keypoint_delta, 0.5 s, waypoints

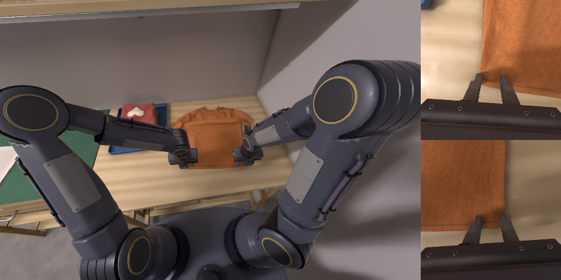R 145 636 333, -2 99 14, 100 0 10, 32. L -107 636 321, -1 99 14, 100 0 10, 32. Base. Head -7 54. Camera 1452, 0 81 58, 100 0 0

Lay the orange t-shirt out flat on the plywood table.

R498503499510499501490499499 L502503500490500500510500502 B500500500
